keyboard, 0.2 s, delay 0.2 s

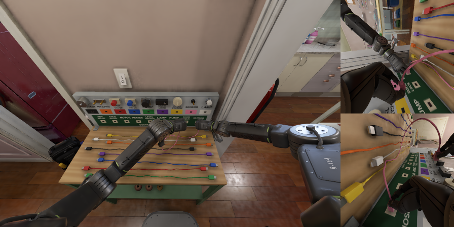R 189 595 489, 1 65 76, -100 0 2, 0, tips 18 30 105, 18 44 106, 6 37 55, -8 36 48, -19 35 44. L 50 494 405, 1 64 77, -100 0 1, 6, tips 13 -26 104, 13 -52 105, 6 -38 53, -9 -36 47, -18 -35 43. Base. Head 0 45. Camera 1462, 0 71 71, 100 0 0

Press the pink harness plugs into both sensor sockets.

R> d1 r19 s26 z20 thumb -2 -3 -1 index -1 2 -1 middle 0 -1 1 L> d13 w1 x6
